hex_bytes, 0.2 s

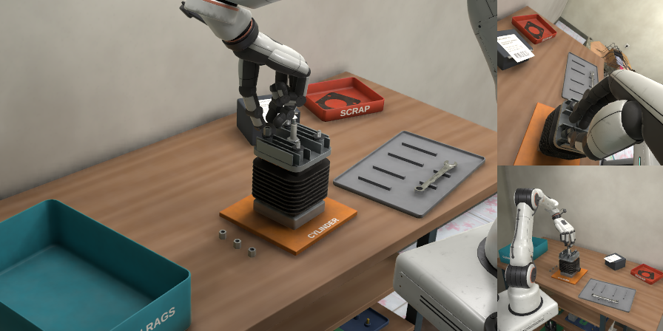R 52 684 1401, -1 100 -1, 83 1 56, 13, tips 21 49 177, 34 84 178, 9 84 177, -14 57 93, -30 56 84. Base. Camera 904, 1 49 87, 100 -2 0

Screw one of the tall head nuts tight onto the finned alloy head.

7EE7FF8007FC7F84ADE6D800800800800800800800800800800800800800800800800800800
